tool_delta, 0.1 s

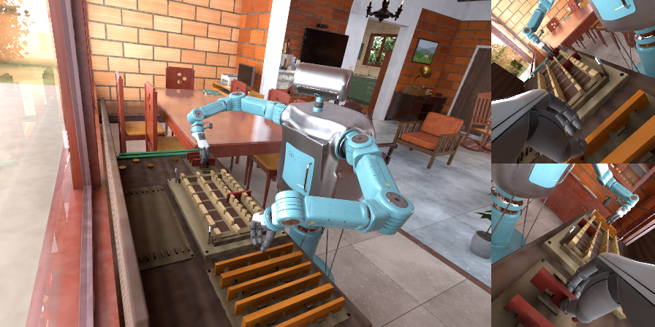R -144 553 1243, 0 100 0, 46 0 -89, 5, tips 15 36 124, 24 57 125, 6 56 125. L 113 530 637, 0 100 0, 46 0 -89, 16, tips 15 -31 124, 24 -62 125, 7 -63 125. Base. Camera 586, 5 40 92, 99 -13 0

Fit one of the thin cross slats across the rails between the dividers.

R500508464500500500495t501512496i499493498m500493497 L500500500t500500500i499499500m500500499 B500500500
